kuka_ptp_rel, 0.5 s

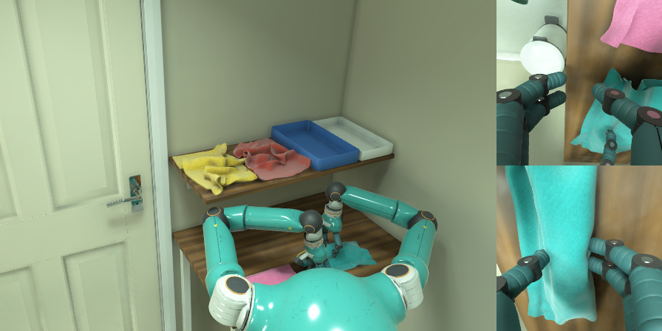R joints 108 67 -56 110 96 -101 50, 494 -170 48, 0 1 -100, 95 31 0, 38, tips 0 -40 145, 12 16 147, -12 14 147. L joints 123 34 -64 121 -92 88 137, 348 -90 59, 10 -24 -97, 93 38 0, 27, tips 0 23 145, 12 -22 147, -12 -22 147. Torso joints 309. Base. Camera -792 366 1069, 88 -16 -46, -16 -99 4

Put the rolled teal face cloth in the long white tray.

R: PTP_REL {A1 -2.82, A2 6.80, A3 1.95, A4 5.09, A5 2.05, A6 0.94, A7 3.31}
R: GRIP(23.6)
L: PTP_REL {A1 -0.04, A2 0.08, A3 0.02, A4 0.04, A5 0.00, A6 -0.02, A7 -0.04}
L: GRIP(27.2)
SET_base({forward 4.2, left -5.6, turn_left 4.39})
